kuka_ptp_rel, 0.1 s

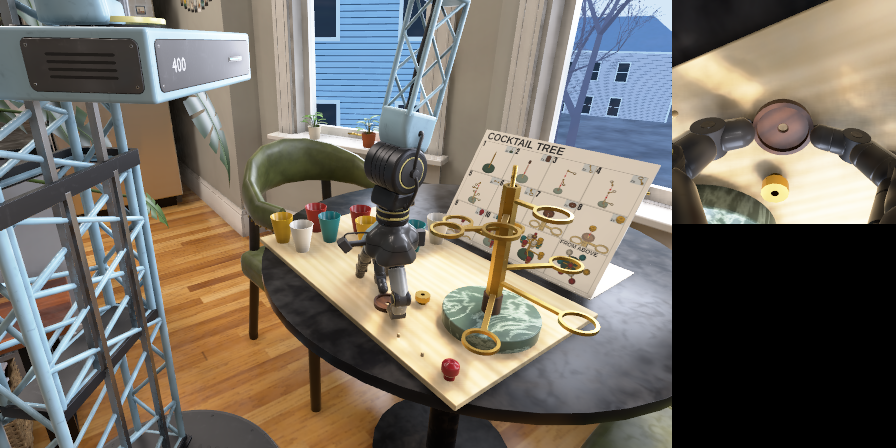R joints -24 69 -4 125 -19 -16 -66, 463 167 21, 0 1 -100, -30 95 1, 47, tips 0 -38 161, 30 111 168, 0 33 160, -30 110 168. Torso joints 727. Base. Camera 452 -562 513, -11 91 -41, 99 12 -1

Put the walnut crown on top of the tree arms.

PTP_REL {A1 0.05, A2 -0.10, A3 0.00, A4 0.08, A5 -0.02, A6 0.02, A7 -0.03}
GRIP(32.4)
SET_index({index_x 0.0, index_y -1.2, index_z 0.6})
